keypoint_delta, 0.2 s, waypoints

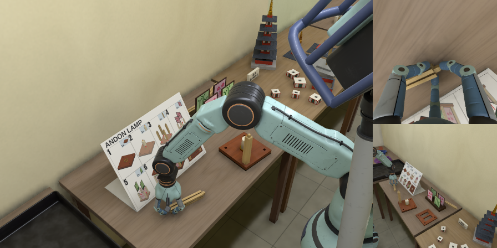R -81 1086 833, 0 100 0, -88 0 48, 24, tips 0 -20 146, 17 10 146, -18 11 146. Base. Camera 1104, -1 63 77, 100 2 0

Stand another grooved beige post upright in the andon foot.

R502486502496501502504501498t500501500i499500500m503498499 B500500500
